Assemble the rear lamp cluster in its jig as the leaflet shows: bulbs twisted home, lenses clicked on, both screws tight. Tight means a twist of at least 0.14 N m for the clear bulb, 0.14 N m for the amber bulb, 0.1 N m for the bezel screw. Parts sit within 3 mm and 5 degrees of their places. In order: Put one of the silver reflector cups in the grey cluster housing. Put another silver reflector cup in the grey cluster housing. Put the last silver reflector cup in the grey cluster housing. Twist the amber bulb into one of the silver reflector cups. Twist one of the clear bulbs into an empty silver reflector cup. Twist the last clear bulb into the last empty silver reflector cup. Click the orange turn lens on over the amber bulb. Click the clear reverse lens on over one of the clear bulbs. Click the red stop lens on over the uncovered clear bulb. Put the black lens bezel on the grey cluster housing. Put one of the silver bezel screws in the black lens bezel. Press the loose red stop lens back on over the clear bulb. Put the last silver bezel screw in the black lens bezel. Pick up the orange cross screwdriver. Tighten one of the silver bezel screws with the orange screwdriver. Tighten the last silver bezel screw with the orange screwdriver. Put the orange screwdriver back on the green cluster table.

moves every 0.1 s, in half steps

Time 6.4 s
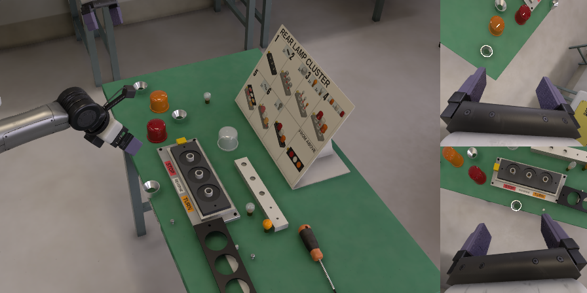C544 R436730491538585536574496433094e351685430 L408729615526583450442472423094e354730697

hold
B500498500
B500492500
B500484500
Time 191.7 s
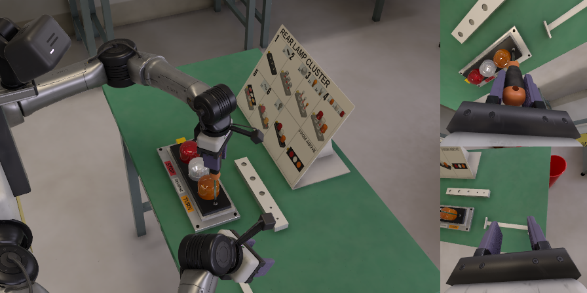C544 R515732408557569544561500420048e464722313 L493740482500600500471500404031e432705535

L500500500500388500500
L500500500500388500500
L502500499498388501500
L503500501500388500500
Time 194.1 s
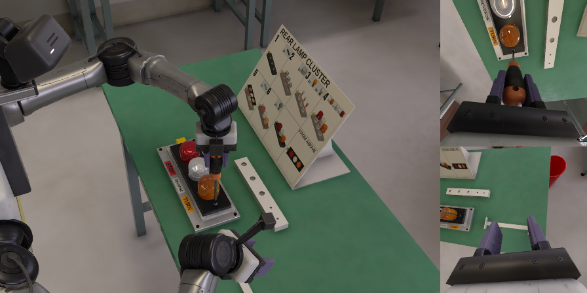C544 R516732408557569544561500420048e464722313 L494740482500600500600500499031e432704535

L499506498500542500500
L499506498502552499500
L499506498502566499500
L498506501500578500500
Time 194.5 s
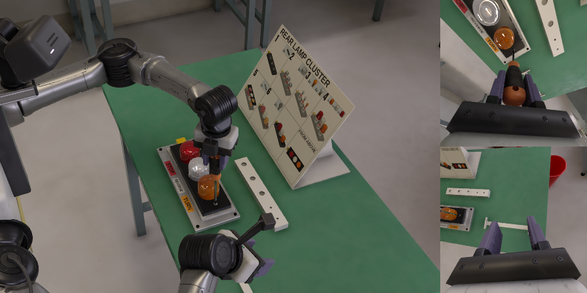C544 R515732408557569544561500420048e464722313 L493741482500600500591500459031e432704535

L498506501500594500500
L498506501500608500500
L497506499502614499500
L497506499502616499500
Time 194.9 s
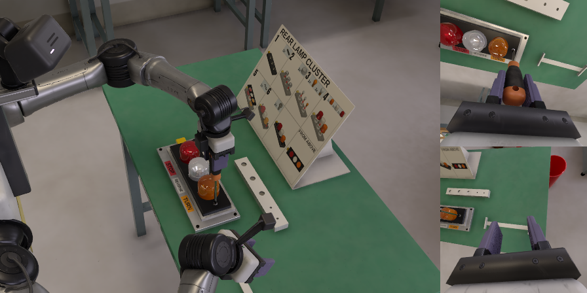C544 R516732408557569544561500420048e464722313 L493741482501600500537500407031e432705535

L498506501502616499500
L498506501500616500500
L499506503502618499500
L498506501502618499500
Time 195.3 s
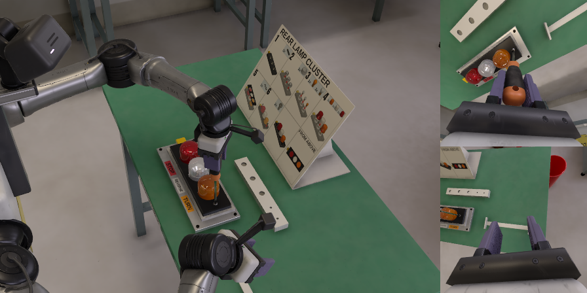C544 R515732408557569544561500420048e464722313 L493741482501600500454500411031e432705535

L499506503502616499500
L499506503502616499500
L499506503502616499500
L501506502502616499500
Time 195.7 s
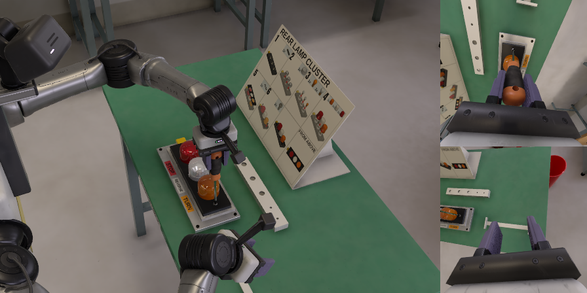C544 R515732408557569544561500420048e464722313 L493741482501600500403501474031e432706536

L501506502502616499500
L501506502502616499500
L501506502501616497500
L501506502500616500500
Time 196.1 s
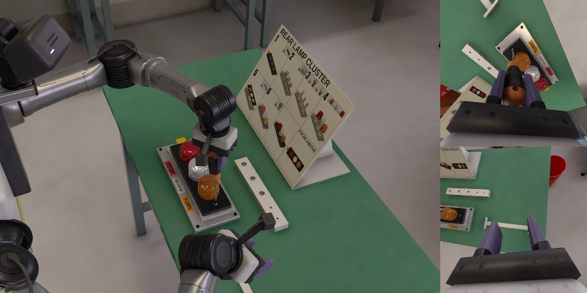C544 R515732408557569544561500420048e464722313 L493741482501600500416501555031e432706536

L501506502502616499500
L500506500502616499500
L500506500501616497500
L500504500500614500500
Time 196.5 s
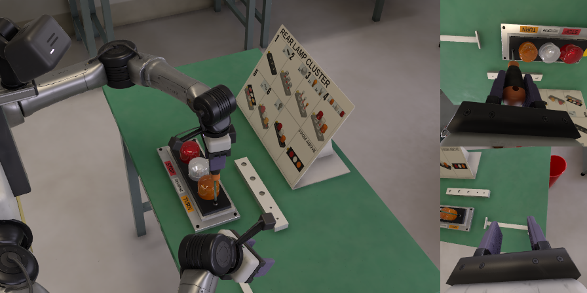C544 R515732408557569544561500420048e464722313 L493741482501600500485500599031e432706536

L503504501500596500500
L502504499500572500500
L500500500
L499496498500504500500
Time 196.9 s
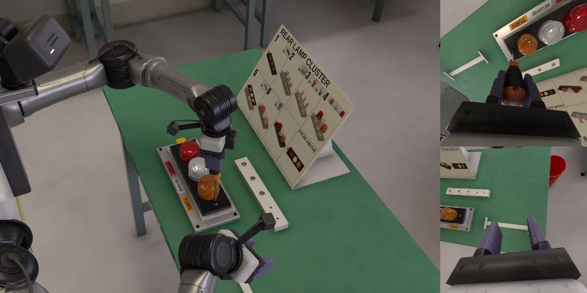C544 R515732408557569544561500420048e464722313 L493741482501600500525500597031e432706535

L500494500500474500500
L500496500500448500500
L500498500500420500500
L498500501500400500500
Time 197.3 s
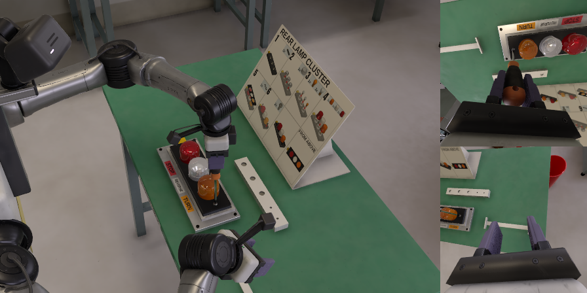C544 R515732408557569544561500420048e464722313 L493740482500600500481500598031e432706535

L498500501498390501500
L500500500497388499500
L500498500500388500500
L500498500500390500500
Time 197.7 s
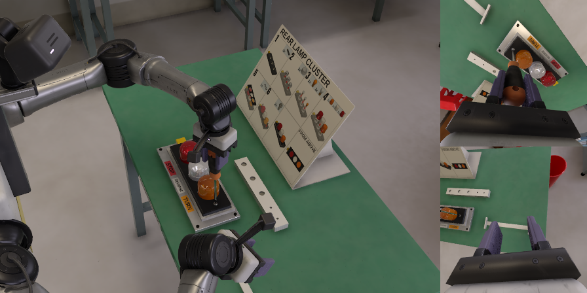C544 R515732408557569544561500420048e464722313 L493740482501600500416500554031e432706536

L499500498498388501500
L499500498498388501500
L500500500500388500500
L500500500500388500500
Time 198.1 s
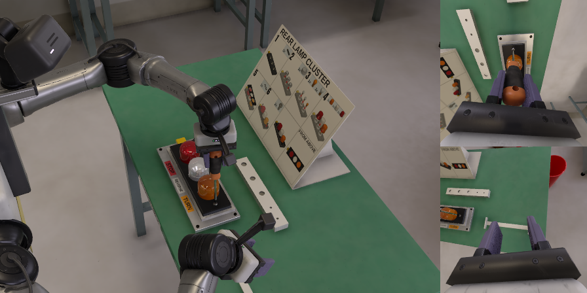C544 R515732408557569544561500420048e464722313 L493740482501600500403501475031e432705536

L500500500500388500500
L500498500498388501500
L500498500498388501500
L502500499500388500500
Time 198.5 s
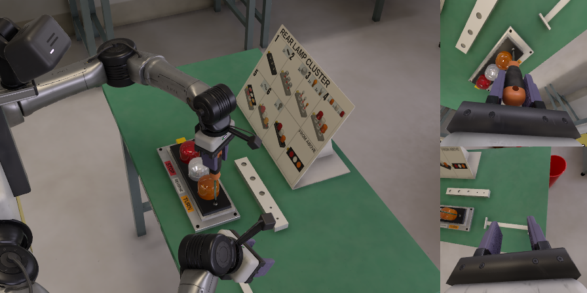C544 R515732408557569544561500420048e464722313 L493740482501600499452500412031e432705536

L502500499500388500500
L501498497500388500500
L500498500498388501500
L500500500498388501500
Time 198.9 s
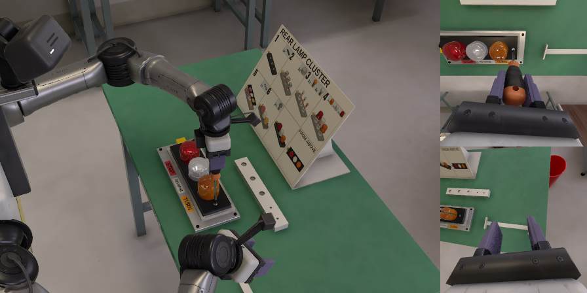C544 R515732408557569544561500420048e464722313 L493740482501600499531499405031e432704535

L501500502500388500500
L500500500500388500500
L502500499500388500500
L500500500498392501500
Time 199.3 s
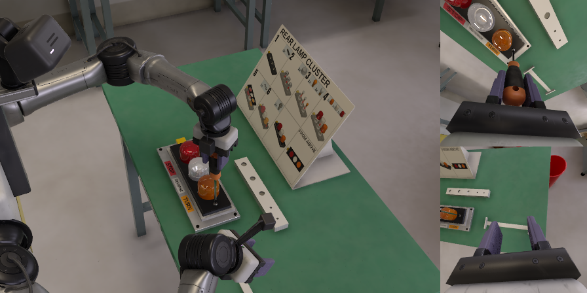C544 R515732408557569544561500420048e464722313 L493740482501600500591499458031e432704535

L500500500498408501500
L501500502500430500500
L501500502500454500500
L500498500500474500500
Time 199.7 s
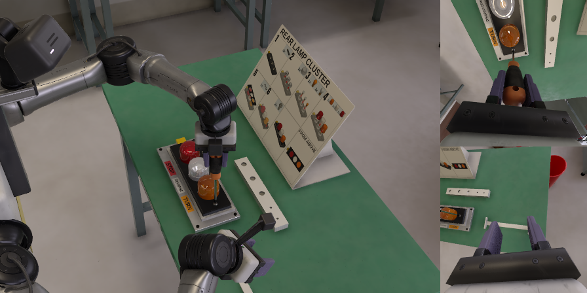C544 R515732408557569544561500420048e464722313 L493740482501600500600499502031e432703536

L500500500500488500500
L500500500500494500500
hold
hold
